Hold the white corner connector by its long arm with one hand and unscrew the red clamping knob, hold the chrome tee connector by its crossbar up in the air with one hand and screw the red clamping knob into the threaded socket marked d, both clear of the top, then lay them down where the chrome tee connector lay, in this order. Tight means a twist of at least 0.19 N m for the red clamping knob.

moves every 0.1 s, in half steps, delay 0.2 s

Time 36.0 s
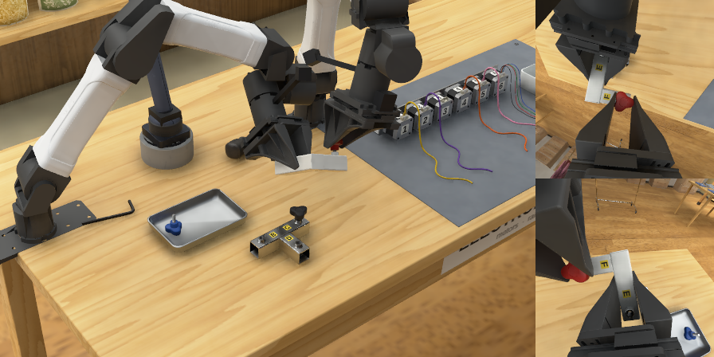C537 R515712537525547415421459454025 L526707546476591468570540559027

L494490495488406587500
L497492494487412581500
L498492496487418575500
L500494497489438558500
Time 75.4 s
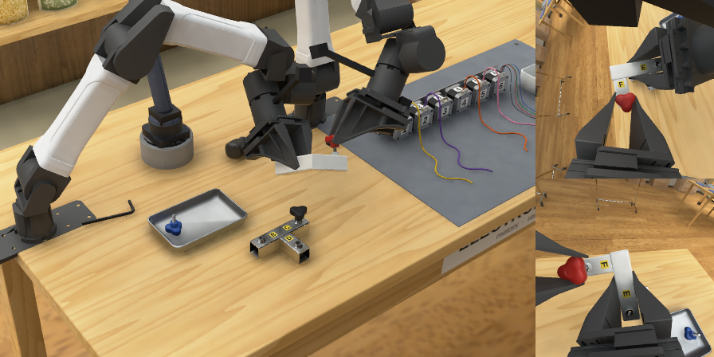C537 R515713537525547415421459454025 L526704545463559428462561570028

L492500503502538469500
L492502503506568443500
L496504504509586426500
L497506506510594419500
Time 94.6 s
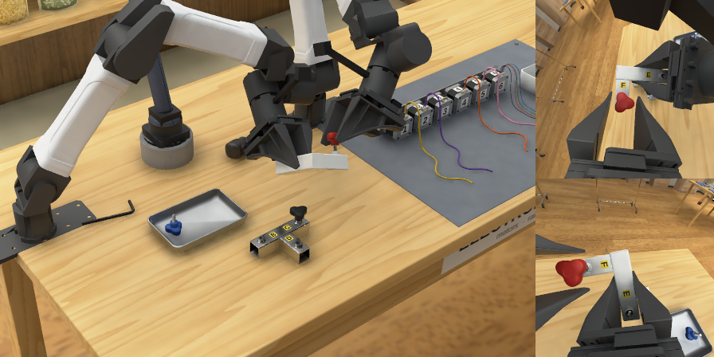C537 R515712537525547415421459454025 L526704546464554424451558565040

L496506504511594420500
L496508507513594419500
L500510508513590422500
L503510508512584426500
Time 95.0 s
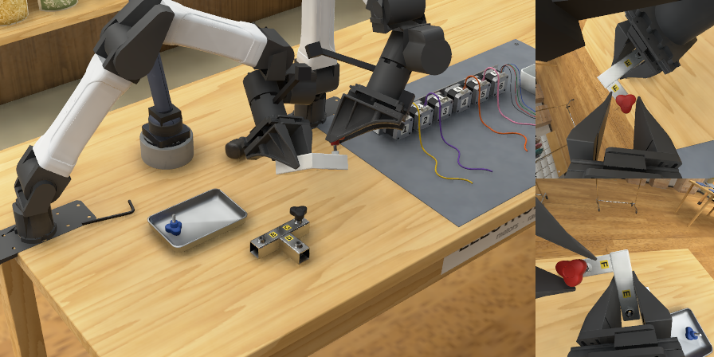C537 R515712537525547415421460454025 L525705546461578451526561575040

L506506503509566443500
L504502501507544460500
L501500499503522479500
hold
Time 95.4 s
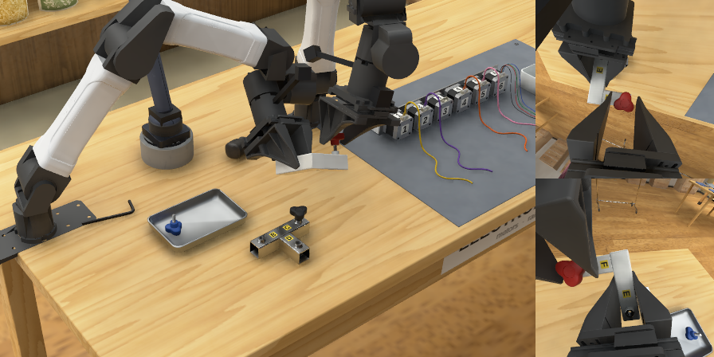C537 R515712537525547415421460454025 L526706547481594472582531548040

hold
L500500500
L500500500500498503485
L497500500499480518500
L496498499496456540500
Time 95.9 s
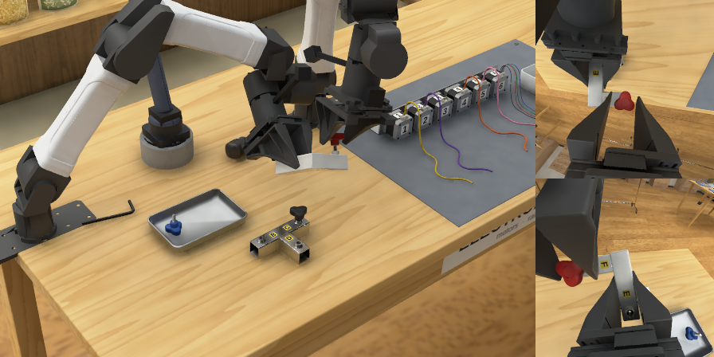C537 R515712537525547415421460454025 L526706547485595473586526544040

L493494499491430563500
L493492496490416575500
L494490497490408584496
L496488496489406585500
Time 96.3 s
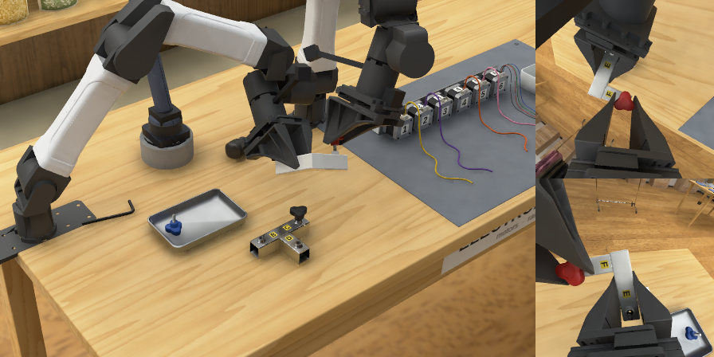C537 R515712537525547415421460454025 L526705547468586461554550567029

L497488497487408584500
L500490500489416577500
L500490500489436558500
L499492501491464536511
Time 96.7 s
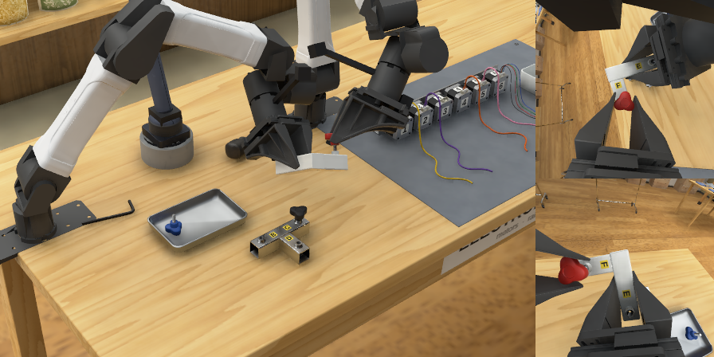C537 R515712537525547415421459454025 L526704546461562432472563573029

L497494503496502502500
L492498503502538469500
L493502502508566442500
L497504503510586425500
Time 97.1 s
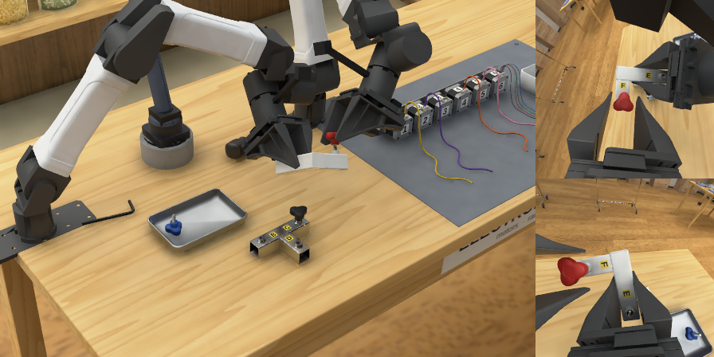C537 R515712537525547415421459454025 L526704546464554424451558565040

L497506506511596418500
L497510509513596416500
L500512508513590422500
L502510507513584427500
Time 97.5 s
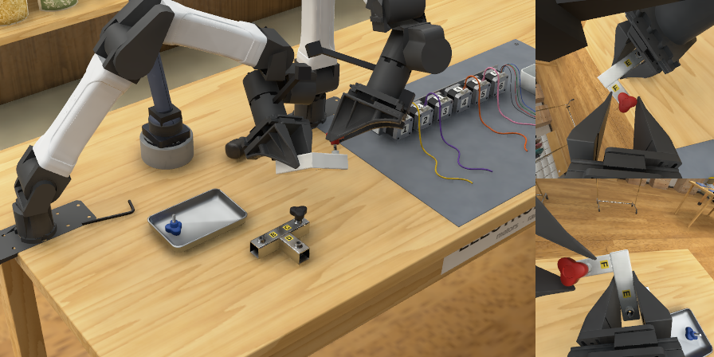C537 R515712537525547415421459454025 L525704547461578450527561575040

L503506503509566443500
L501504501506540464485
L500500500501500499500
L499498499497464530500
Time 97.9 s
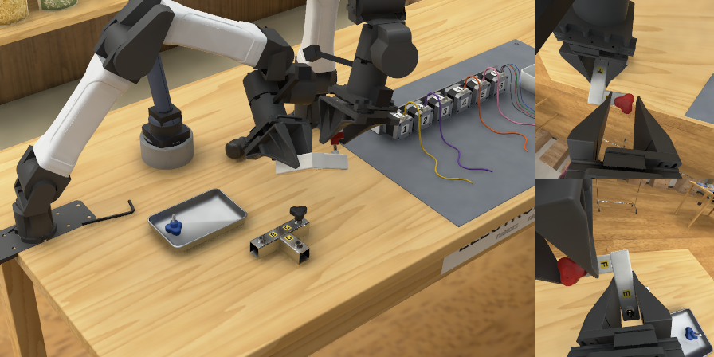C537 R515712537525547415421459454025 L526706548481594471582531549038

L494496497492434558500
L496494496490414575500
L496492496490406584500
L497490497490406587500
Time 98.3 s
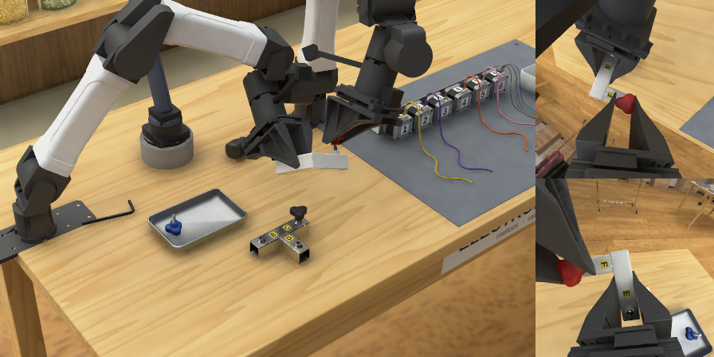C537 R515712537525547415421459454025 L525705547468586461555550567027

L499492499490410584500
L500492500490418575500
L500494503492438558500
L499496504494462538513
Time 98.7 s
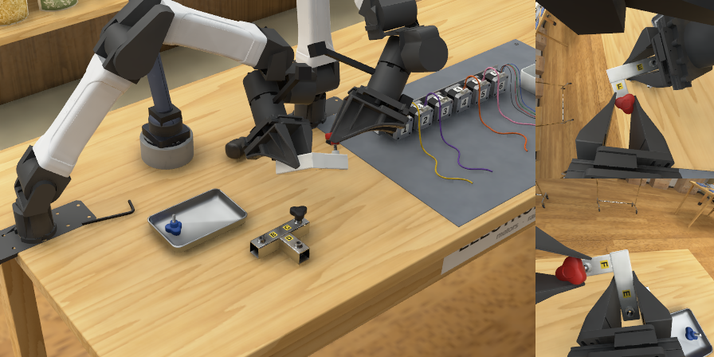C537 R515712537525547415421459454025 L526704546461561431472563572027

L494498503499502504500
L492502503503538470500
L492502503506568440500
L496502504509586423500
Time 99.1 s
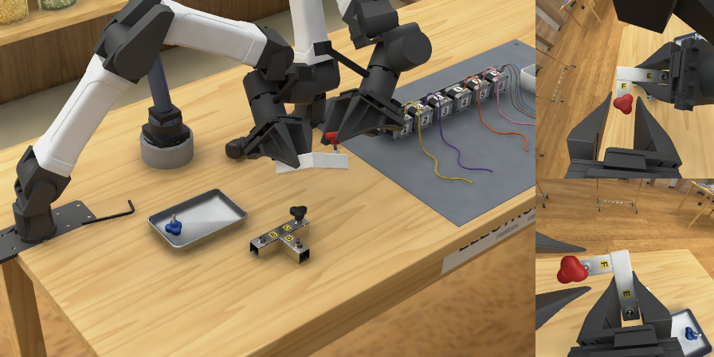C537 R515712537525547415421459454025 L526704546464554424450558565040

L497506506511596418500
L497508509513596419500
L499510510514592420500
L502510507513584427500
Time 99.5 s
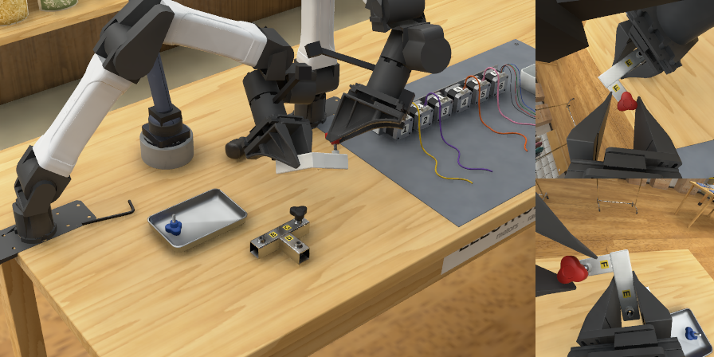C537 R515712537525547415421459454025 L525704547462578450527561575040

L502508504509564443500
L501504501506540464485
L500500500501502499500
L497498497495464531500
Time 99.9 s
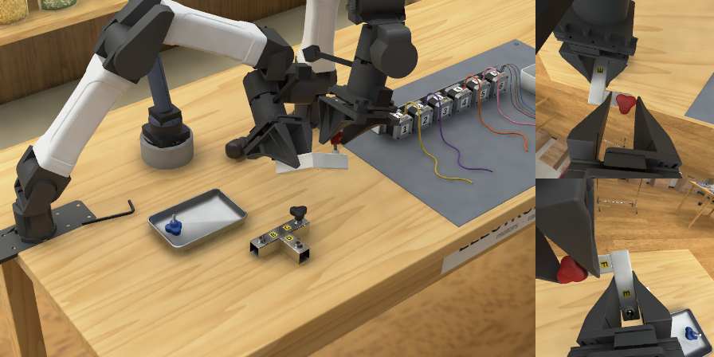C537 R515712537525547415421459454025 L526706548481594471581531549040

L491496495491432560500
L493492493490416575500
L494490495489406585496
L496490493489406585500
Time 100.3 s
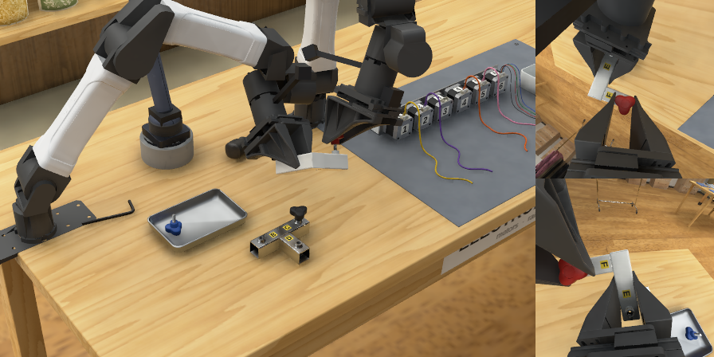C537 R515712537525547415421459454025 L526706547469587461555550567029

L500490494489410582500
L501492496489416577500
L501494499491438557500
L501494501493462534511
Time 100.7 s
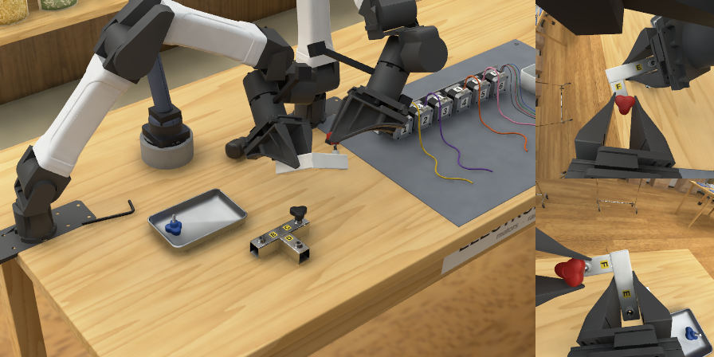C537 R515712537525547415421459454025 L525704546460561432471562573029

L496498502497502500500
L496502502503536467500
L493504502508568442500
L496502504510586425500
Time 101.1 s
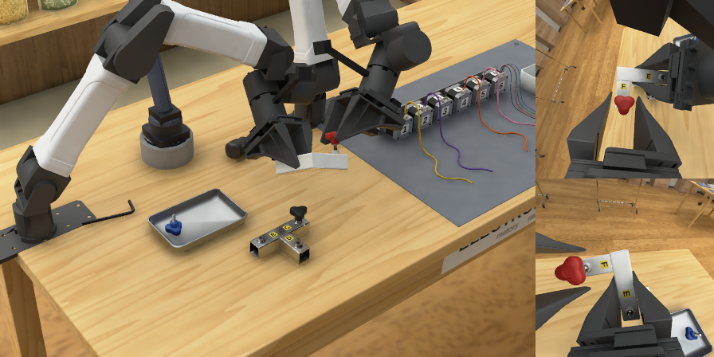C537 R515712537525547415421459454025 L526704546464554424451558564040

L497506506511596418500
L499510507513594419500
L500510508513590422500
L503508508512584426500
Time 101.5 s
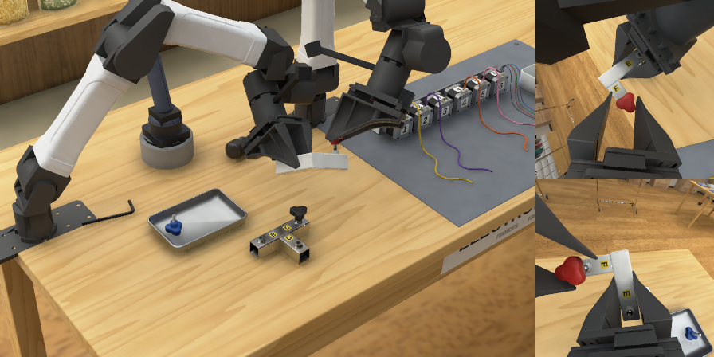C537 R515712537525547415421459454025 L525704547461578451527561575040

L503506506509564443500
L503504503506540464485
L500500500501500499500
L497496497497464533500
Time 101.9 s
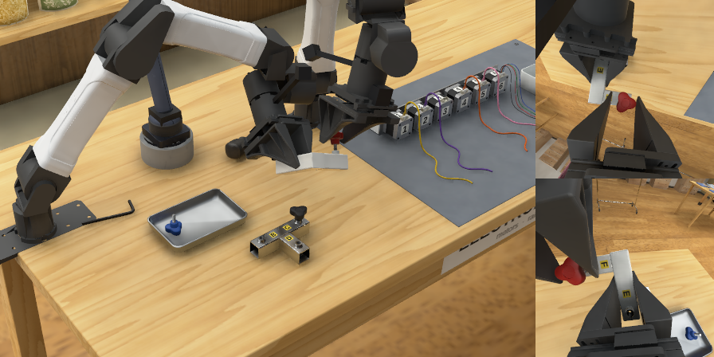C537 R515712537525547415421459454025 L526706548481594471581531549040

L490494493492434561500
L490492493489416577500
L493490493487406584500
L496488493486404585500
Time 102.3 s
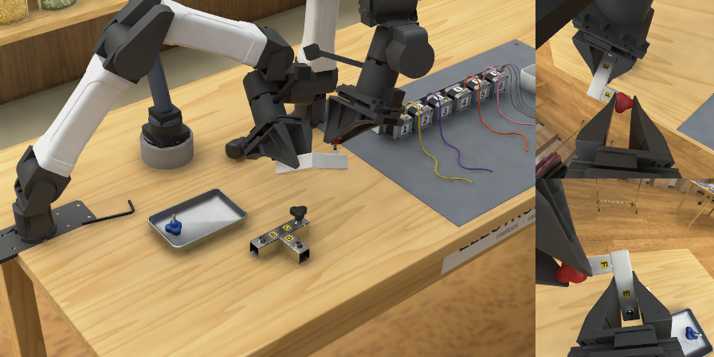C537 R515712537525547415421460454025 L526706548468587462555549568027

L500488494487410581500
L501490496488416574500
L501490499489436558500
L501492499491458539513
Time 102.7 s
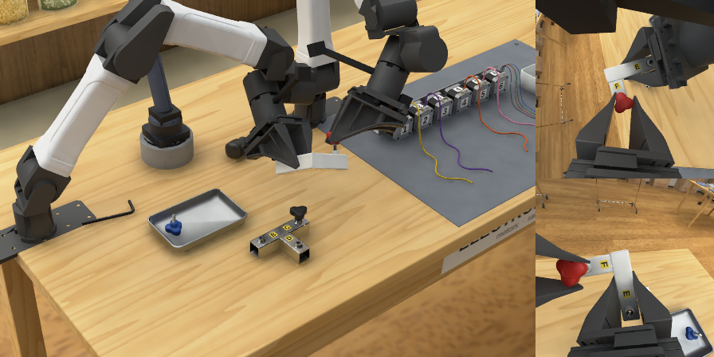C537 R515712537525547415421460454025 L526704547460562432472562573027

L499494499495482520500
L500496500
hold
hold
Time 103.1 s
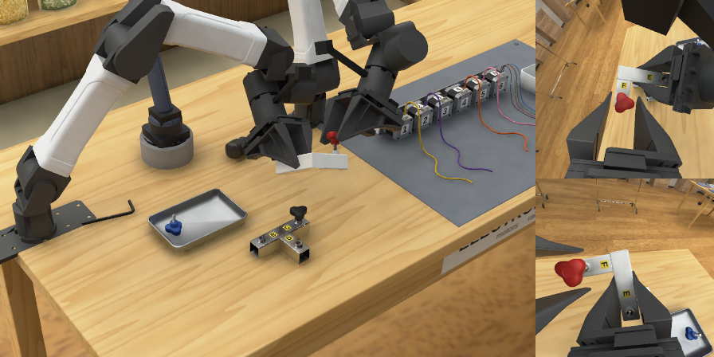C537 R515712537525547415421459454025 L526703546466551421441554560040

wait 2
L496502502501522482500
L494502503503544462500
L496502502506568440500
L497502503509584426500
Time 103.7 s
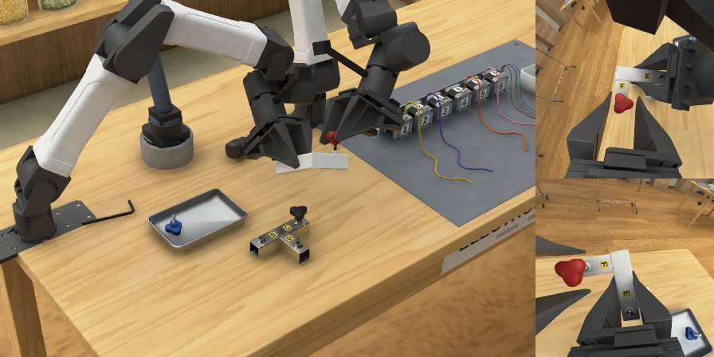C537 R515712537525547415421459454025 L525704546464554424451558565040

L499506504511594418500
L499508507514596417500
L500510508514590420500
L500508506512584426500
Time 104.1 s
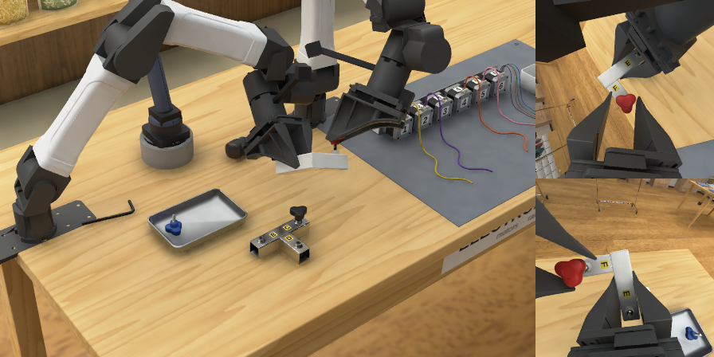C537 R515712537525547415421459454025 L525704547461578450526561575040

L502506504509564443500
L503502503507540466485
L501500501501502499500
L497496497495466531500
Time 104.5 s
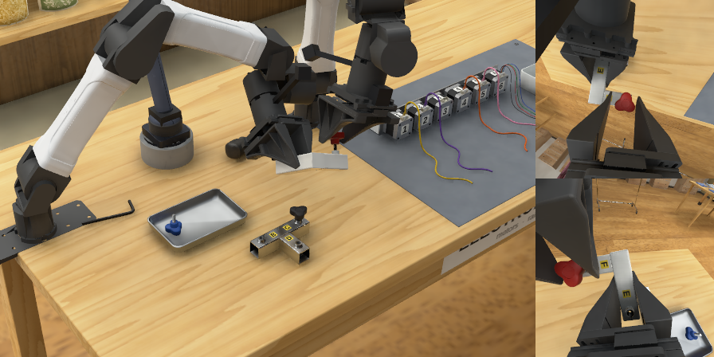C537 R515712537525547415421459454025 L526706548481594471581531549036

L493494496492434558500
L493492493489414577496
L494490495487406584500
L497490494489406585500
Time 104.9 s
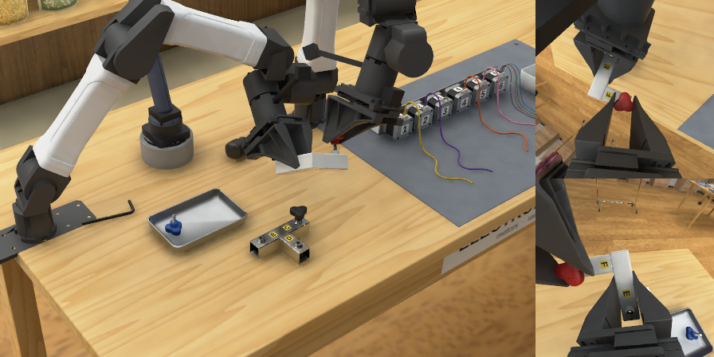C537 R515712537525547415421460454025 L526705548469587462555549568029

L500490494489410582500
L503492497488418574500
L503494500489438556500
L500494500493462534511
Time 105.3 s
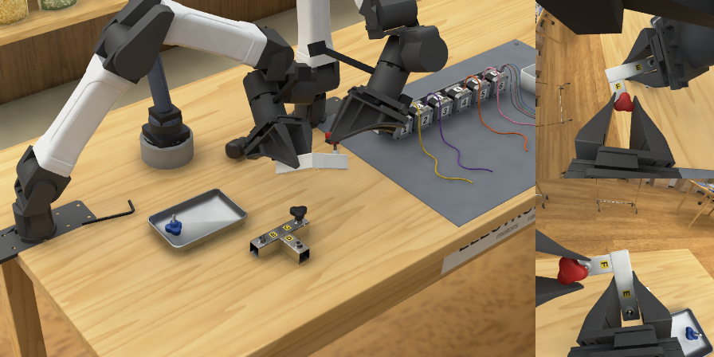C537 R515712537525547415421460454025 L526704546460561432471562573029

L497498500499500501500
L499502501502536469500
L494504503506568440500
L493502504509586426500
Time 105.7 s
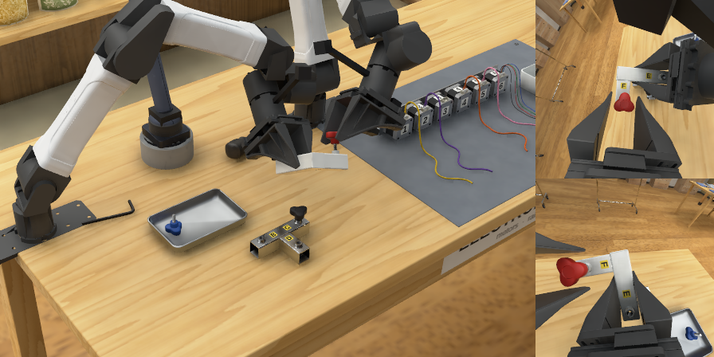C537 R515712537525547415421459454025 L526704546464554424450558565040

L497504506511596418500
L499508507514596417500
L500510508513590422500
L502508507512582429500
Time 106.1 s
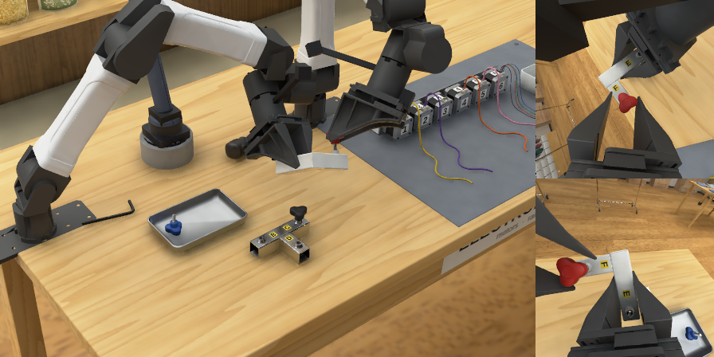C537 R515712537525547415421459454025 L525704547461578451527561575040

L502506504509566443500
L501504501506540464485
L500500500501502499500
L499498499497464530500
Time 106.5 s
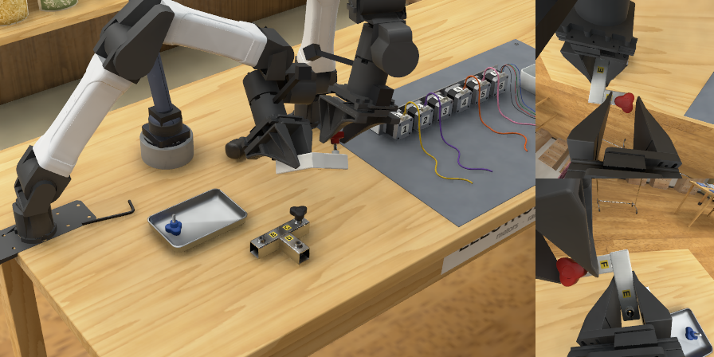C537 R515712537525547415421459454025 L526706548481594472581531549040

L497496497492434558500
L497494497490414575500
L497492497490406584500
L500492497490406584500
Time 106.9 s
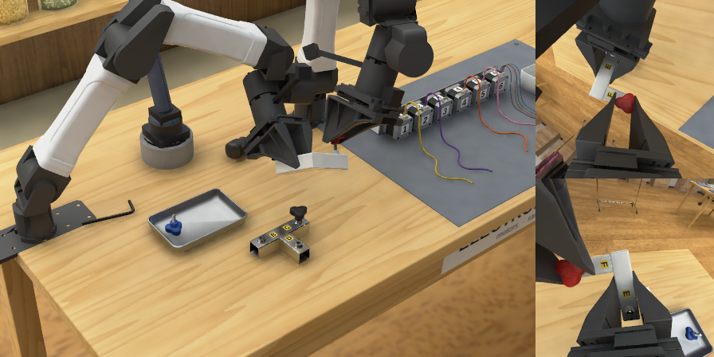C537 R515712537525547415421459454025 L526705547468586461554550567027

L501492499490410581500
L503494500490416575500
L501494501492438558500
L499496501494462536513
